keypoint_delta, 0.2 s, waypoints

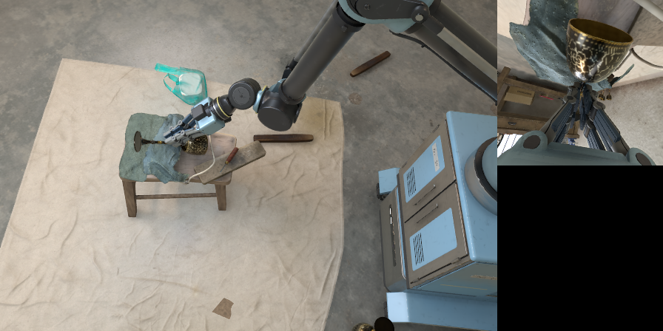R -129 1019 618, -77 60 -22, 28 0 -96, 8. Camera 1436, 7 88 47, 100 -8 0

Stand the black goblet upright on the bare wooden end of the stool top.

R499467497522524502521527516
